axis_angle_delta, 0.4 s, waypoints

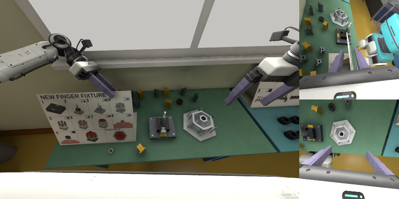R 379 -365 297, 0 0 -100, 0 -100 0, 128. L 448 173 256, -34 -66 -67, -87 -6 50, 40. Base. Head 1 52. Camera 145 1 600, 62 1 -79, 2 -100 0

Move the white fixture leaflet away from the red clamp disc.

right position: 0.0 0.0 0.0
left position: -0.3 -0.4 -0.5; rotation: -0.56 -0.25 0.79 0.1; gripper: 0.0
